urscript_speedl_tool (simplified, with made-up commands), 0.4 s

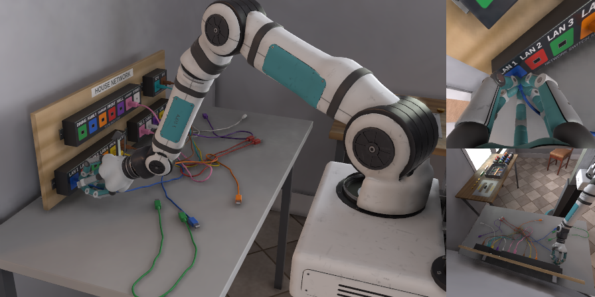R -345 644 1174, -84 46 30, 43 89 -16, 5, tips 0 -13 145, 12 -3 145, 4 8 146, -5 9 147, -14 -2 145. Base. Camera 707, 1 41 91, 100 -3 0

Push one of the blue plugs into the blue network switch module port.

speedl(in_tool([0.001, 0.015, -0.014, 0.00, 0.00, 0.00]), a=5)
rq_move(255)
set_thumb([0.000, -0.026, 0.014])
set_index([0.033, -0.010, 0.020])
set_middle([0.025, 0.034, 0.021])
set_ring([-0.025, 0.034, 0.022])
set_little([-0.030, -0.010, 0.017])
set_base([0.001, 0.000, 0.002])
